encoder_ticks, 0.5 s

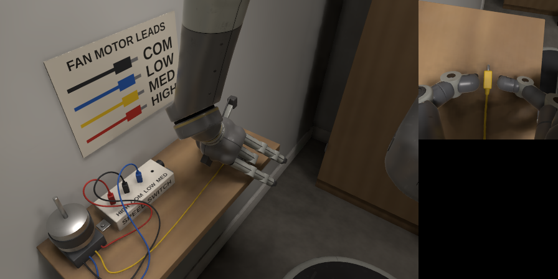R joints -47 56 -20 114 -39 36 -135, 485 67 855, 9 -57 -82, -99 -15 -1, 23, tips 0 -24 156, 30 125 157, 0 22 159, -30 124 157. Torso joints 872. Camera 146 535 1399, 51 -57 -65, -76 -65 -3
1510,2687,1819,3344,1602,2452,508,23,0,-24,156,30,125,157,0,22,159,-30,124,157,872

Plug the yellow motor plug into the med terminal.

1510,2694,1820,3340,1604,2450,511,0,0,-10,151,30,112,167,0,0,148,-30,112,167,871
